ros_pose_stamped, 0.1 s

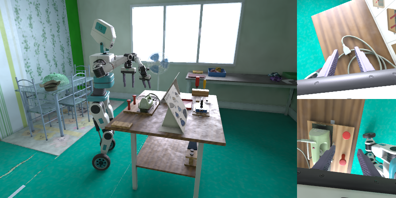R 338 -348 248, 0 0 -100, -95 30 0, 70. L 517 88 119, 23 40 -89, 87 -50 0, 52. Base. Camera 479 -2008 679, 2 95 -32, 100 -2 0
right_pose: {position: {x: 0.3377, y: -0.3481, z: 0.2480}, orientation: {x: -0.591, y: 0.807, z: 0.000, w: 0.000}}
right_gripper: {position: 0.0695}
left_pose: {position: {x: 0.5169, y: 0.0883, z: 0.1189}, orientation: {x: -0.841, y: -0.487, z: -0.204, w: 0.118}}
left_gripper: {position: 0.0518}
base: {forward: 0.0000, left: 0.0000, turn_left: 0.000}

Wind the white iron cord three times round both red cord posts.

right_pose: {position: {x: 0.3378, y: -0.3481, z: 0.2480}, orientation: {x: -0.591, y: 0.807, z: 0.000, w: 0.000}}
left_pose: {position: {x: 0.5177, y: 0.0848, z: 0.1029}, orientation: {x: -0.812, y: -0.534, z: -0.197, w: 0.130}}
base: {forward: 0.0000, left: 0.0001, turn_left: 0.000}
